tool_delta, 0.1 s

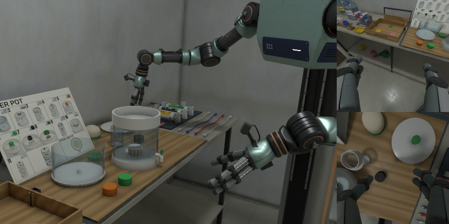R -142 417 1633, -17 98 3, 18 1 98, 87, tips 0 -53 146, 12 52 147, -12 51 147. L 138 364 776, -83 55 10, 14 2 99, 126, tips 0 75 145, 12 -74 147, -12 -74 147. Base. Camera 597, 1 27 96, 100 -5 0

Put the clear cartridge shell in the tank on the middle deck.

R502496501499500500501t500500500i500500500m500500500 L498496504500500500500 B531519549
